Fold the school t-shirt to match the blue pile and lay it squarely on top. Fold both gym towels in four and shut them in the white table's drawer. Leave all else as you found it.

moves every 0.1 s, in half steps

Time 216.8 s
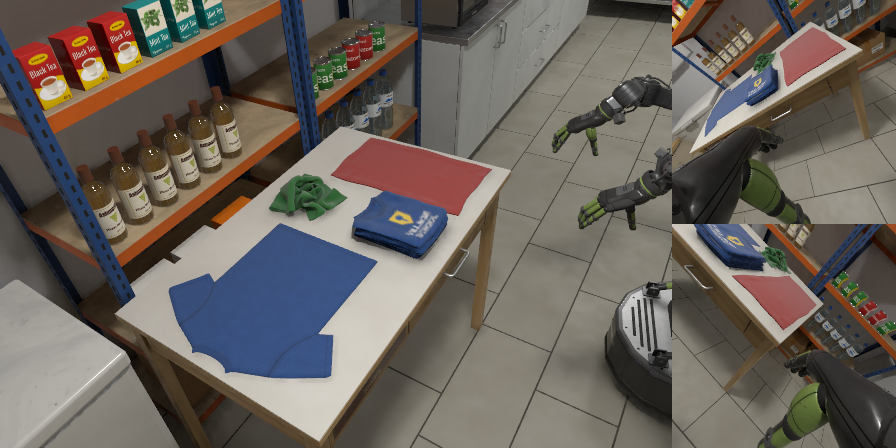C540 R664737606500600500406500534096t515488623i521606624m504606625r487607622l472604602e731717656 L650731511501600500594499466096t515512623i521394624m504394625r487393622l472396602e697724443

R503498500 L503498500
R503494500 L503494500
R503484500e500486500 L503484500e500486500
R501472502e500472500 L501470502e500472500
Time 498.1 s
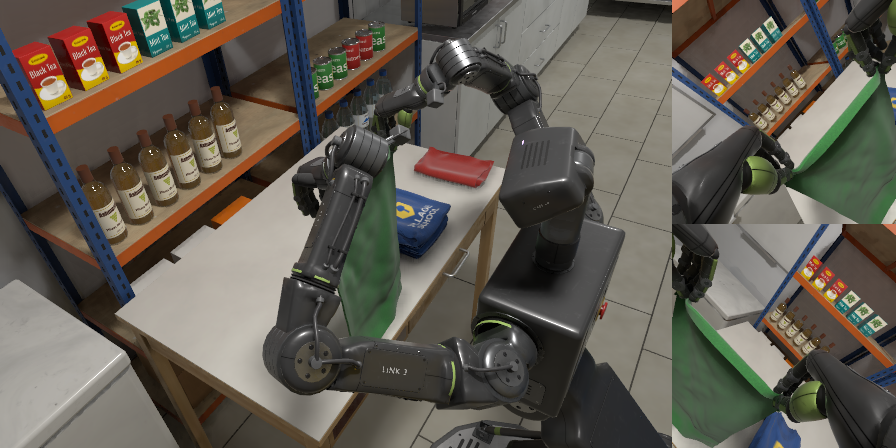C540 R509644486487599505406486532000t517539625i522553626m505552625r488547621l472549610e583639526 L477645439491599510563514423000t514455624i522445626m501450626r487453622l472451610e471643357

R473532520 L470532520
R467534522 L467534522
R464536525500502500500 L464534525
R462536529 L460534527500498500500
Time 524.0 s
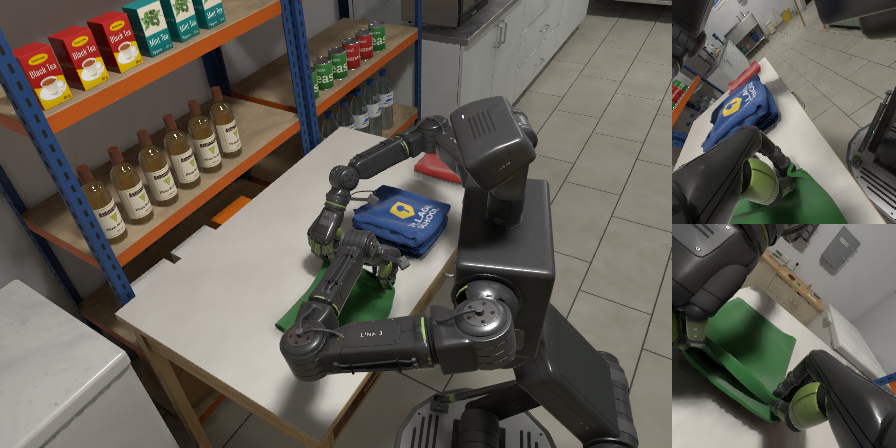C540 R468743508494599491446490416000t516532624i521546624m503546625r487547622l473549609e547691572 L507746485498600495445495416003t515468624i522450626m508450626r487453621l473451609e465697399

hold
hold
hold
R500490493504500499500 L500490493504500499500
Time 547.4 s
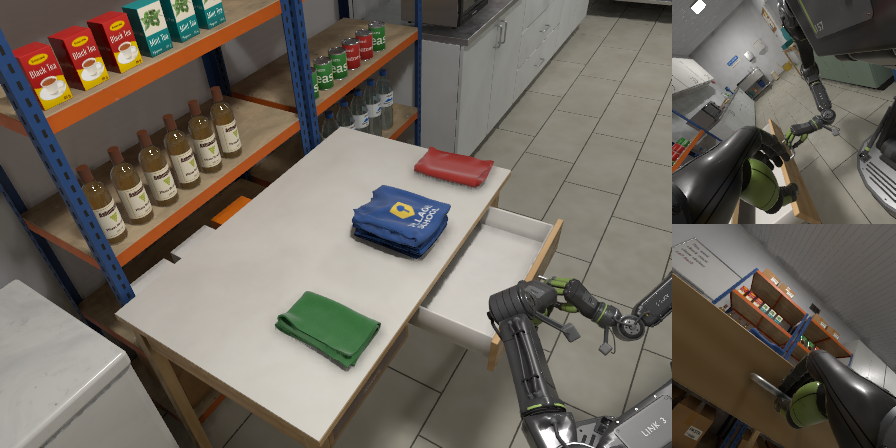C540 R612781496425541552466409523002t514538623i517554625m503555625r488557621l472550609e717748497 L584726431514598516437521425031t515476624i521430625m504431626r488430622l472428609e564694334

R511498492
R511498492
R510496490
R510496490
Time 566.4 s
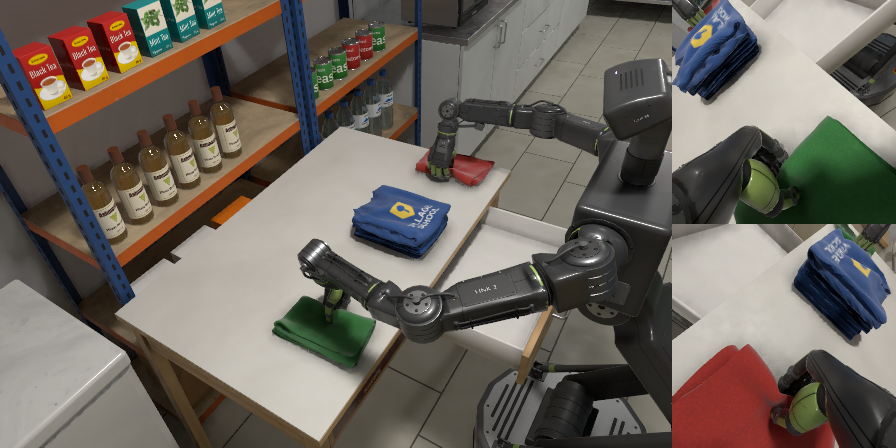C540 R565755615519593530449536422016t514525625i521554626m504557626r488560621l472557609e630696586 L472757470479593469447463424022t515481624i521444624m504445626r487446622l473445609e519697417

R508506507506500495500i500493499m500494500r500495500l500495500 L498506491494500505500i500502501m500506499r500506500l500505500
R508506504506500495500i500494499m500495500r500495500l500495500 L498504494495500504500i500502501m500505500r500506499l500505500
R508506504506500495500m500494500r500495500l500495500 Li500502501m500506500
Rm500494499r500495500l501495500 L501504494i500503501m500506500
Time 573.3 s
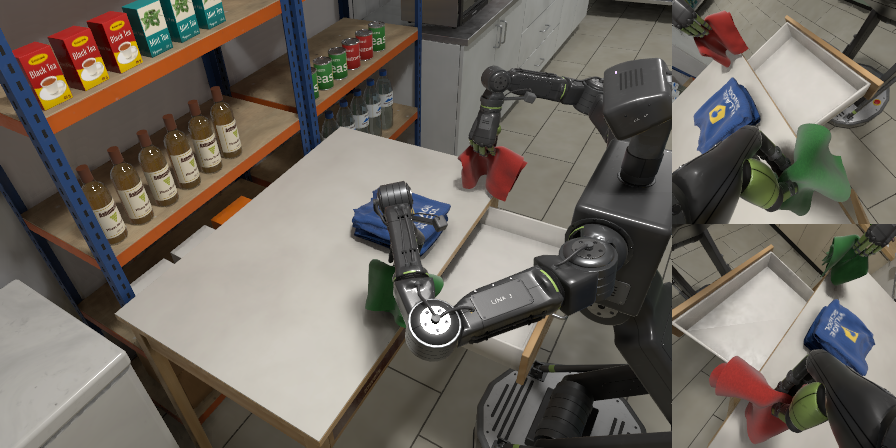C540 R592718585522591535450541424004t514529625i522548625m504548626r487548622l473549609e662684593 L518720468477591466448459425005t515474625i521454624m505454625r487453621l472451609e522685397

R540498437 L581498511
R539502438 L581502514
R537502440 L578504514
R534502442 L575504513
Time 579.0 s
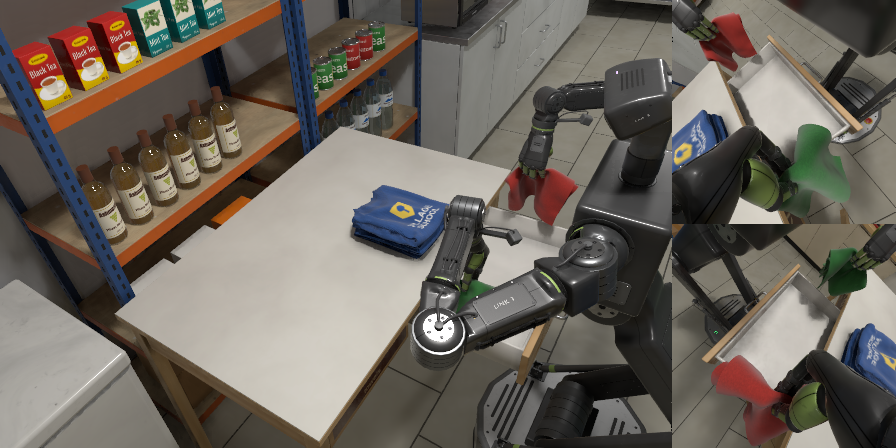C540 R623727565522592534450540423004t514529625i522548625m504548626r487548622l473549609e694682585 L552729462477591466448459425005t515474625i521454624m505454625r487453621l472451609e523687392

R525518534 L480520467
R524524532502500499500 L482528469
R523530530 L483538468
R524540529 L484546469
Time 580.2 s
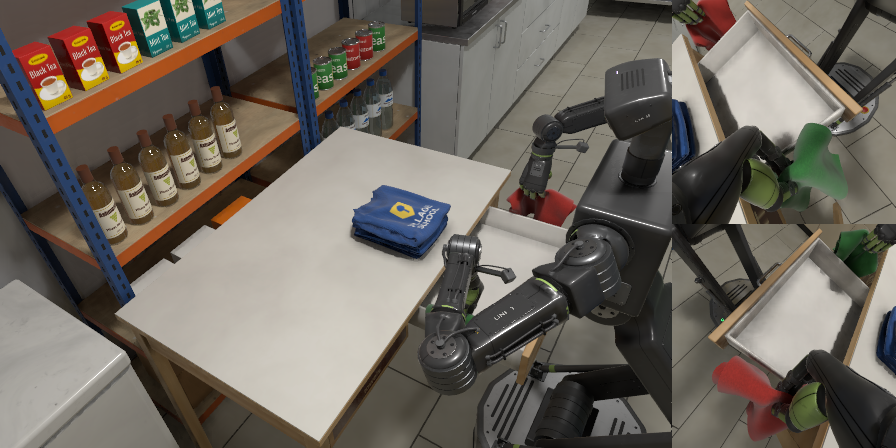C540 R628752571526589538450546427004t514529625i522548625m504548626r487548622l473549609e697684583 L552754459473588461450453427005t515474625i521454624m505454625r487453621l472451609e526698391

R474518459506502498500 L526516538e482526559
R476512461e459518518 L526512535498500501500
R475510464502500499500t506541482 L524510532
R476508465502500499500 L521508532498500501500
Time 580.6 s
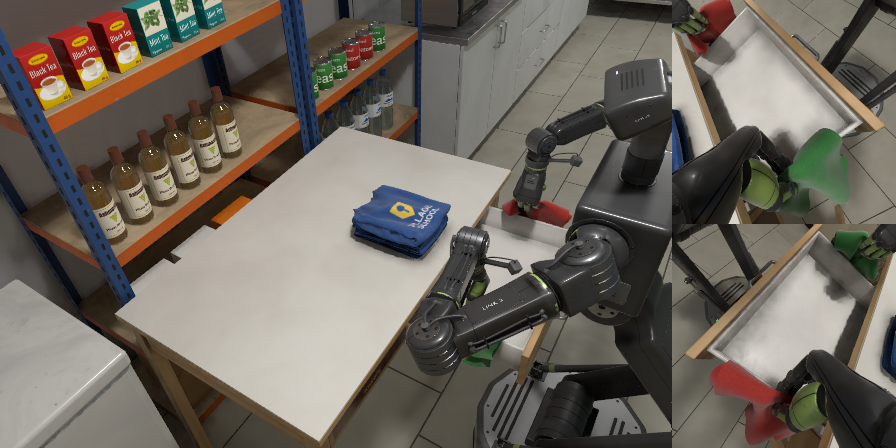C540 R622755563528587540450549428004t514529625i522548625m504548626r487548622l473549609e688688587 L557757467472587460451451428005t515474625i521454624m505454625r487453621l472451609e523703403

R479508466502500499500 L520508530
R480504470 L519504528
R482502473 L518502524
R485500476503500500500 L516500521498500501500
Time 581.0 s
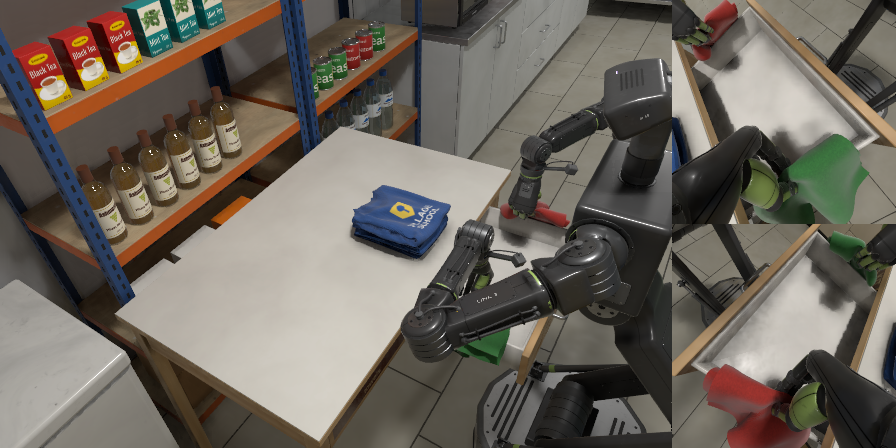C540 R617757557528587541451549429004t514530625i522548625m504548626r487548622l473549609e680693589 L561758473472587459451450428005t515474625i521454624m505454625r487453621l472451609e522706413

R487498480 L513498518
R492498486 L507498510
hold
hold
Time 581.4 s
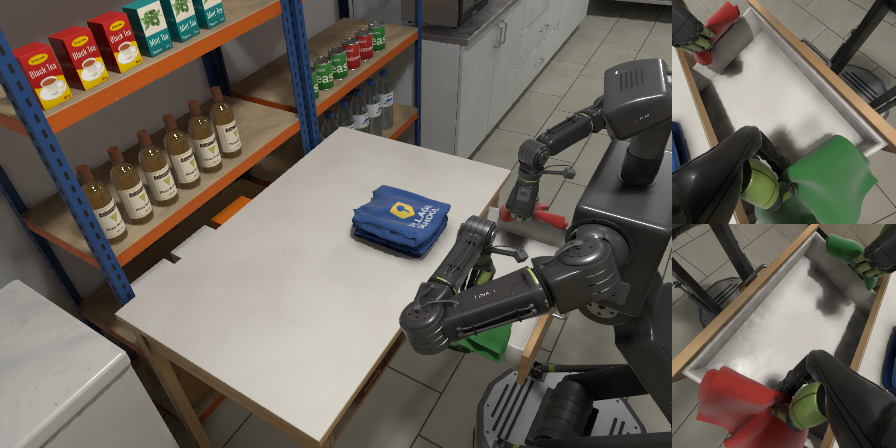C540 R616757554528587541450550429004t514530625i522548625m504548626r487548622l473549609e676694590 L562758476472586458451450429005t515474625i521454624m505454625r487453621l472451609e522707417

hold
L502498499
hold
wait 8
R498502494 L504504502
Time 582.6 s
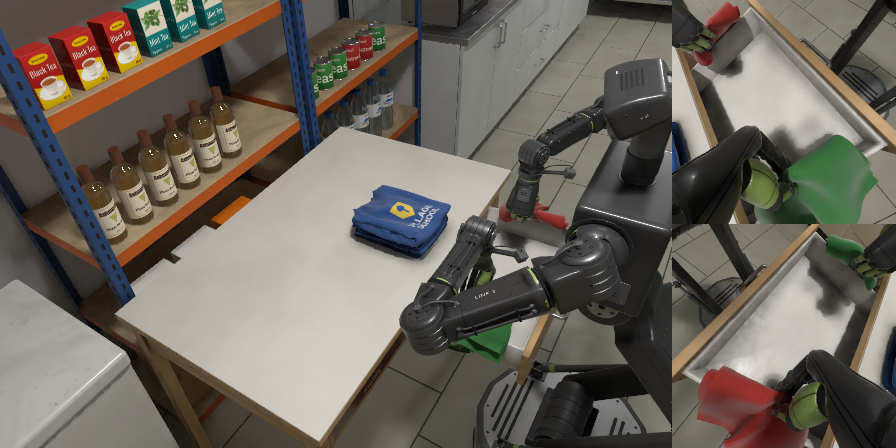C540 R616757554528587541450550429004t514530625i522548625m504548626r487548622l473549609e676694590 L562758476472586459451450429005t515474625i521454624m505454625r487453621l472451609e522707417

R496508491 L505508506
R492514486 L508514511
R491518484 L511518514
R488522481 L512520516
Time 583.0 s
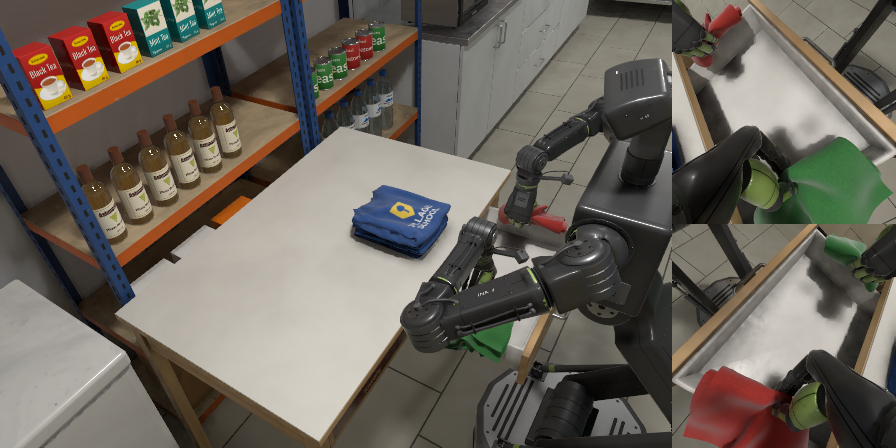C540 R614761551528587541451550429004t514530625i522548625m504548626r487548622l473549609e673697590 L564762479472586458451450429005t515474625i521454624m505454625r487453621l472451609e522709420

R487522480 L513522518
R486524475 L514524519
R486526475 L516526521
R484526475 L515528524
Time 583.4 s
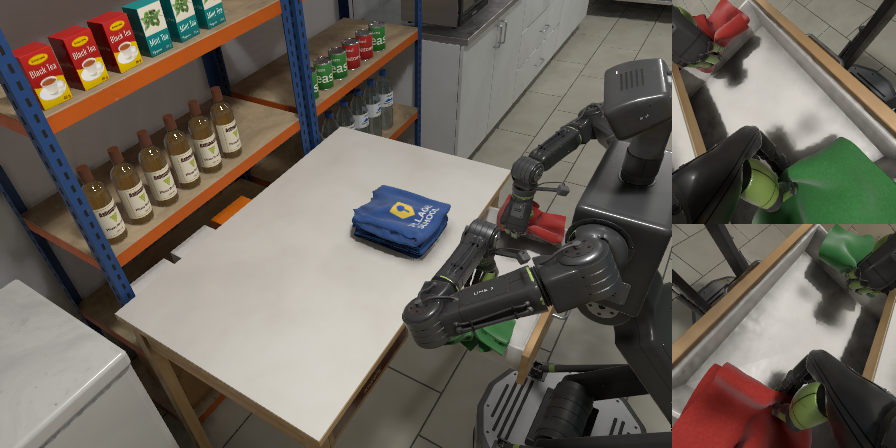C540 R610767547528587541451550429004t514530625i522548625m504548626r487548622l473549609e667702590 L567768483472586458451449429005t515474625i521454624m505454625r487453621l472451609e524713425

R482526473 L516528525
R482526473 L518526524
R481528474500500500500 L517526522
R484528475 L514528522
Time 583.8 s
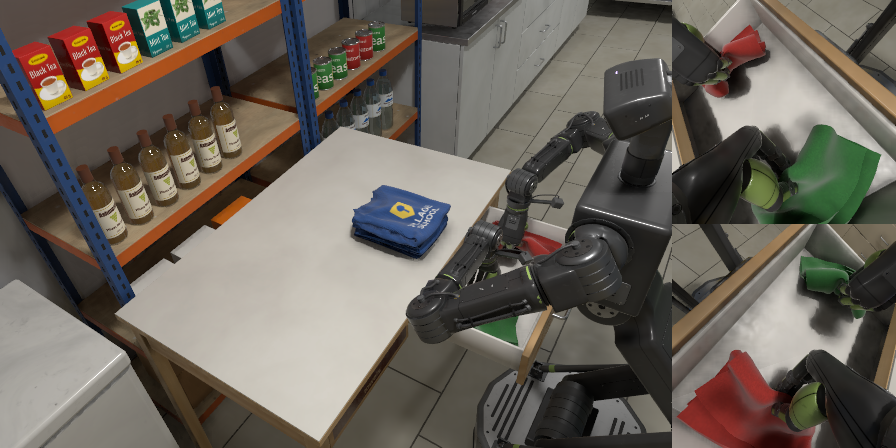C540 R606773542528587541451550429004t514530625i522548625m504548626r487548622l473549609e660707588 L571774489472586458451450429005t515474625i521454624m505454625r487453621l472451609e526718431

R485526476 L514528522
R486526478 L513526518
R488526481 L511526514
R491524484e480512493 L510524513
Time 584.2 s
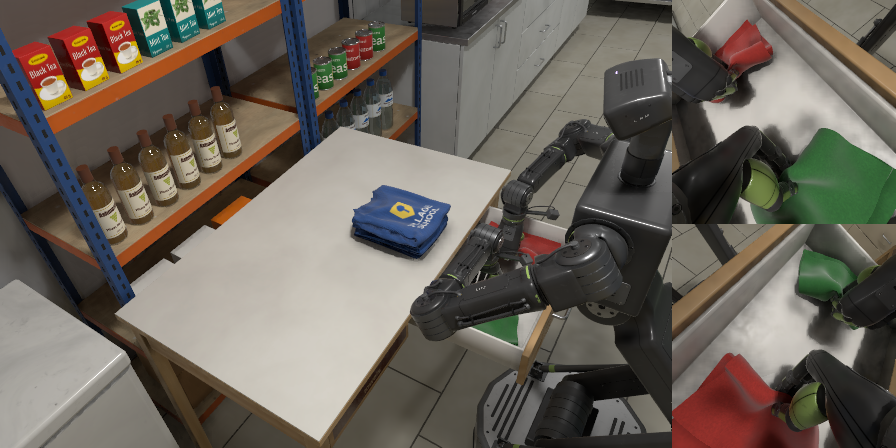C540 R603779538528587541451550429004t514530625i522548625m504548626r487548622l473549609e655712586 L573780493472586458451449429005t515474625i521454624m505454625r487453621l472451609e529721436

R492522486 L507522510
R493518490 L506520508
R496514491 L504516505
R498506494 L503508500
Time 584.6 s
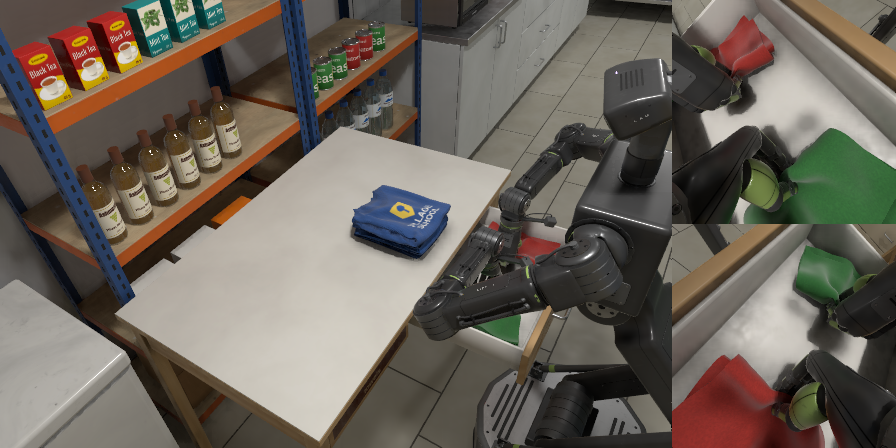C540 R602783536528587541451550429004t514530625i522548625m504548626r487548622l473549609e652715585 L574784495472586458451450429005t515474625i521454624m505454625r487453621l472451609e531724437

hold
hold
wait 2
R500498500497500502500 L501498502504500499500
R500498500492500506500 L504498505508500497500
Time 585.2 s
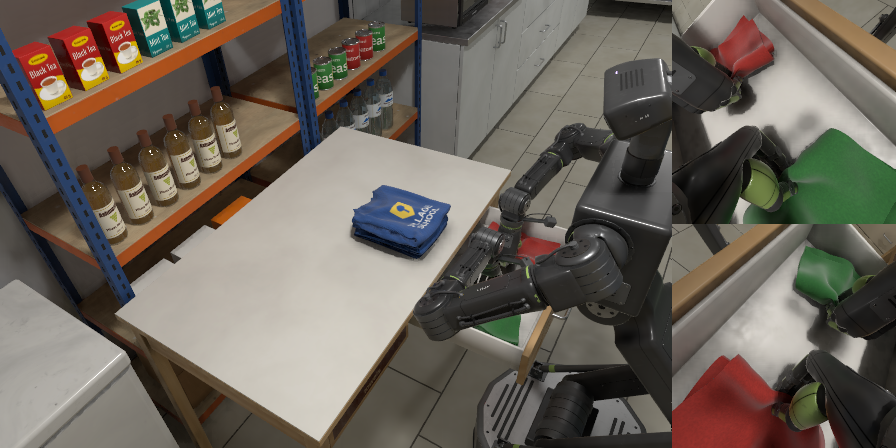C540 R602783536528587540450549428004t514530625i522548625m504548626r487548622l473549609e652715585 L574785495472587459451450428005t515474625i521454624m505454625r487453621l472451609e531724437

R503498500487500510500 L506498508510500493500
R503498500486500511500 L507498510511500492500
R502498503484500512500 L510500510514500492500
R501498502483500510500 L510500510514500492500
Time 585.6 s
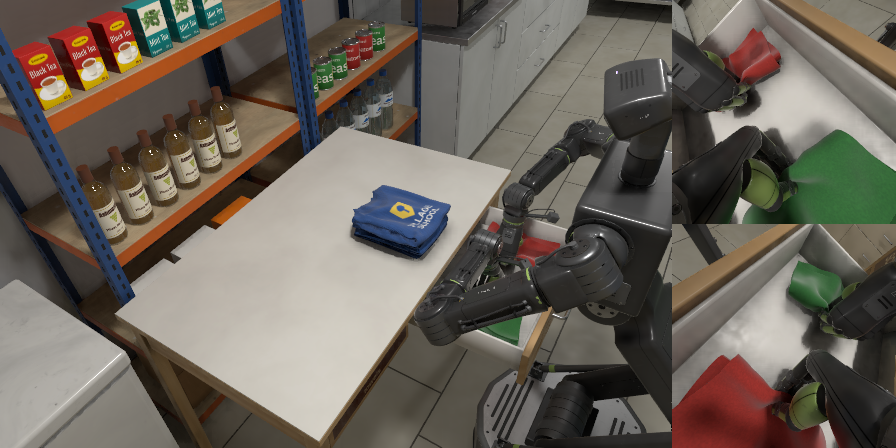C540 R602783536521593531447537424004t514530625i522549625m504549626r487548622l473549609e660712586 L576785498476591467448459425005t515474625i521454624m505453625r487453621l472451609e531725434

R503500500486500508500 L506500508510500493500
R501500502489500508500 L504500505508500494500
L502502503
hold
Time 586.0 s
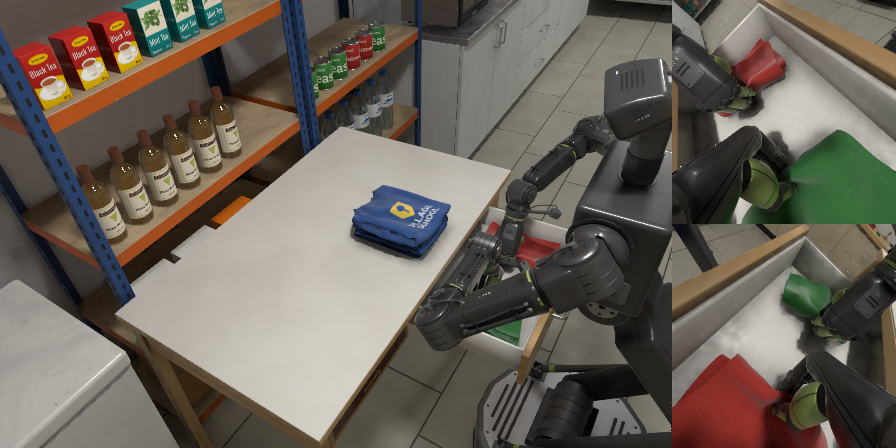C540 R602783536516596523445528421004t514531625i522550625m504549627r487548622l473549609e665711587 L577785499480594472447466423005t515474625i521454624m505453625r487453621l472451609e531726432

hold
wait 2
L502500499503500498500t504465486i498514493m500506495r500497501l499498500
L502500499505500496500t502483495i500495501m499491500r499488502l497487502
L502500499505500496500t501504499i500476502m499480500r499472502l499474501
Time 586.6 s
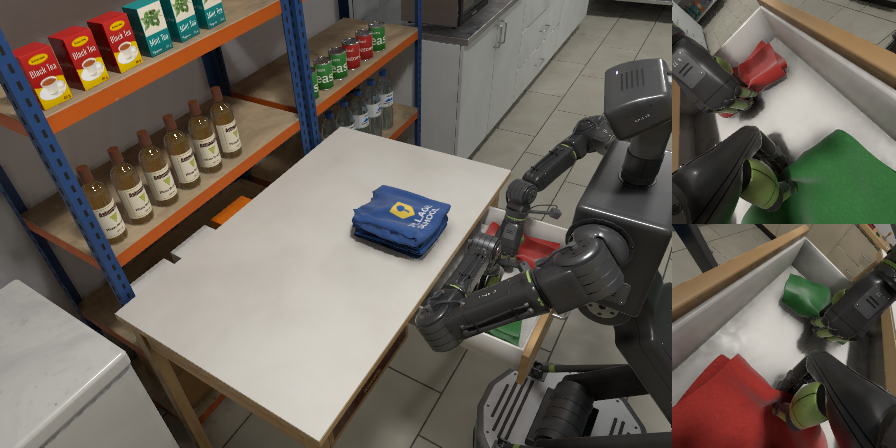C540 R602783536516596523445528421004t514531625i522550625m504549627r487548622l473549609e665711587 L577785500482595473446468422007t515472624i521451625m505450625r487449622l471448610e531726431

L502500499505500496500t500512500i500472501m498471501r500473500l501473500
L502500499505500496500t500517501i499476499m499477499r501481499
L500500500506500498500t500516500i500485498r501492498l502492499
L500500500506500498500t500511500m500495499r501497499l501496499
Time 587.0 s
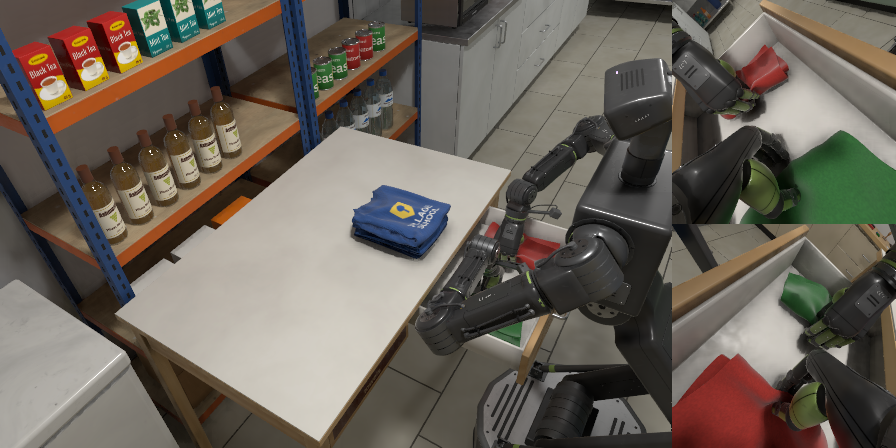C540 R602783536516596523445528421004t514531625i522550625m504549627r487548622l473549609e665711587 L578785500484596477446472421047t515485624i521424625m504422625r487423622l472421610e531726429

L502500499505500496500i500494500m500499500
L502500499505500496500t500503500m500501500r500499500
L502498499505500496500
L500498500505500496500t500499500
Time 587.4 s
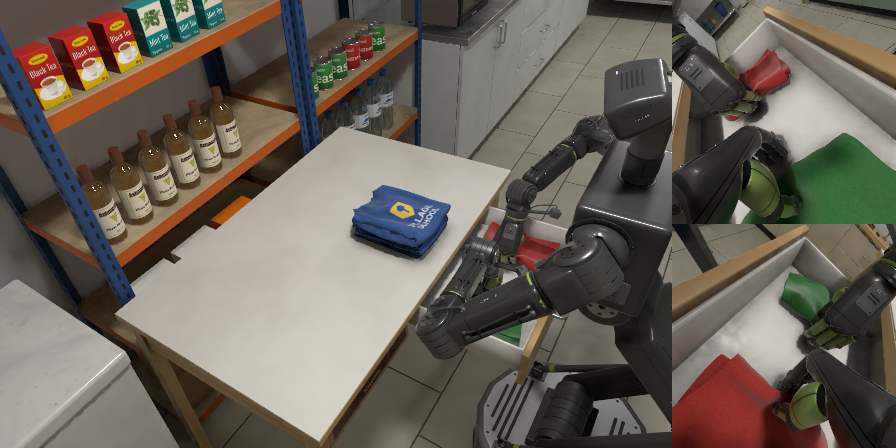C540 R602783536516596523445528421004t514531625i522550625m504549627r487548622l473549609e665711587 L578785501486597480445476420055t515491624i521419625m504421625r488421622l473419609e531726427

L500500500505500496500t500497500i500500501
L502500499505500496500t500496500i500502500
L502498499505500496500t500495500i500503500
L502498499506500498500
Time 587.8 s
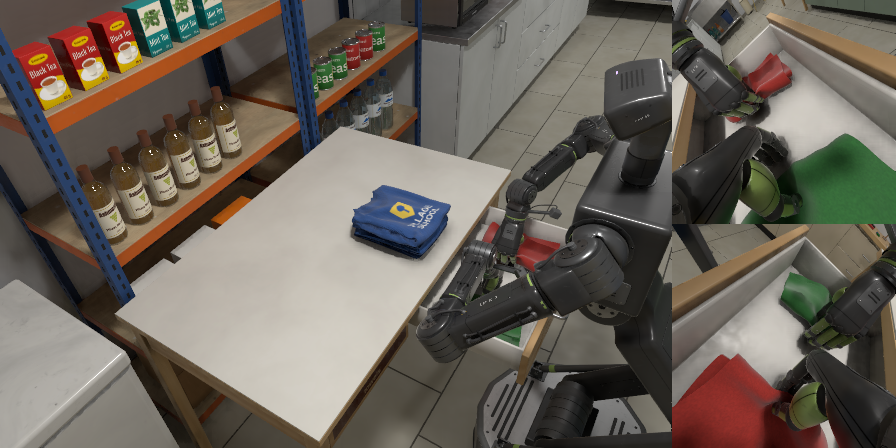C540 R602783536516596523445528421004t514531625i522550625m504549627r487548622l473549609e665711587 L578785501489598483444480419053t515489624i521420625m504421625r487421622l473419609e531726425

L501496502506500498500t501495500
L502486503503500498500t501495500
L504472502
L504456502502500499500t500496500e487480510
